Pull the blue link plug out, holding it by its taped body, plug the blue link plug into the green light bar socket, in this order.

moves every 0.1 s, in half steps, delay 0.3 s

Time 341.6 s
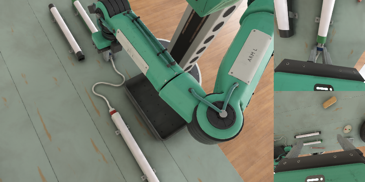C563 R425581396500600500447500585110e443565479 L500656361501600500585500553018e559599289

L499498506
L498498508
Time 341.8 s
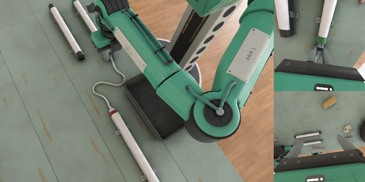C563 R425581396500600500447500585110e443565479 L500655361503600496583500556018e556599291

hold
hold
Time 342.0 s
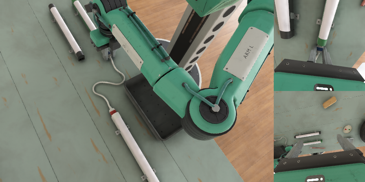C563 R425581396500600500447500585110e443565479 L499656361504600495583500556018e555599291

hold
hold
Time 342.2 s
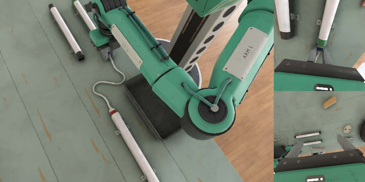C563 R425581396500600500447500585110e443565479 L499656362504600495583500556018e554599292

L498498508
L495498513
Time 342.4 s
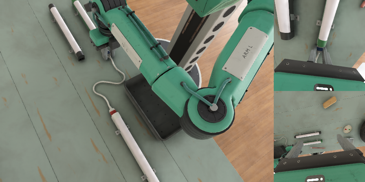C563 R425581396500600500447500585110e443565479 L499656362504600495583500556018e554599292

L491498520
L489498524
L489498524
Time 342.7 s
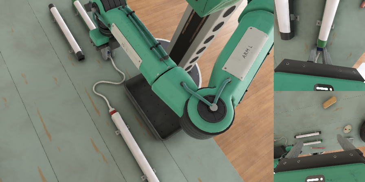C563 R425581396500600500447500585110e443565479 L499656362504600495583500556018e554599292

L491498520503500502500
R499498506 L496496511
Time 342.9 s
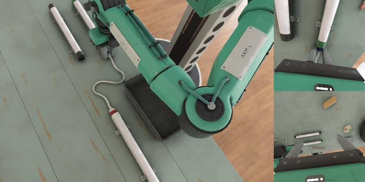C563 R425581396500600500447499585110e443565479 L498656363504600494582500557018e553599293

L500496504
L502496501
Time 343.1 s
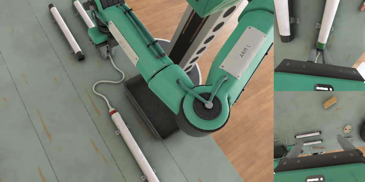C563 R426581396500600501447499585110e443565479 L498656364504600494582500557018e552599294

L504496498
R502498501
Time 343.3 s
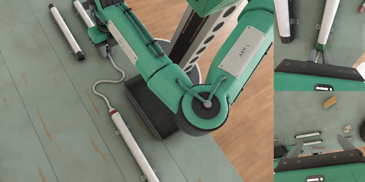C563 R425581396500600501447499585110e443565479 L498656364505600494582500557018e551599294

hold
L503496499
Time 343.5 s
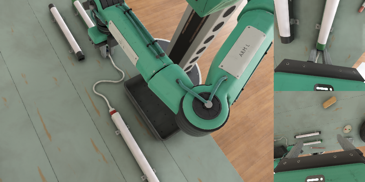C563 R425581397500600500447500585110e443565480 L498656364504600495583499556018e552599294

R505498499 L504496498
R504498500 L504496498500500500510
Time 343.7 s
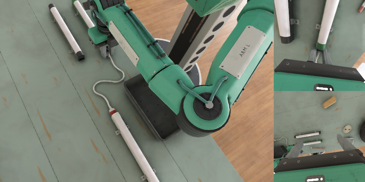C563 R425581397500600500447500585110e443565480 L498656364504600495583499556018e553599293

L503496499
L502498501500500500506
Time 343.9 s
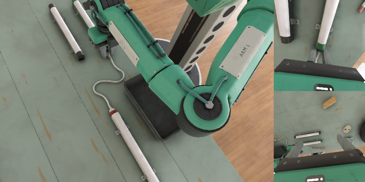C563 R425581397500600500447500585110e443565480 L498656364504600495583500556018e553599293

hold
R503498499 L502496501500500500515
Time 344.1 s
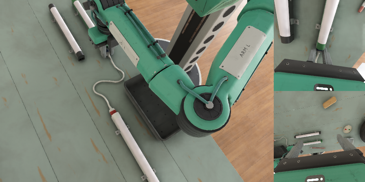C563 R425581396500600500447500585110e443565479 L498656364504600495583499556028e553599293

R503498499 L502480501e496484500
L502462501500500500510
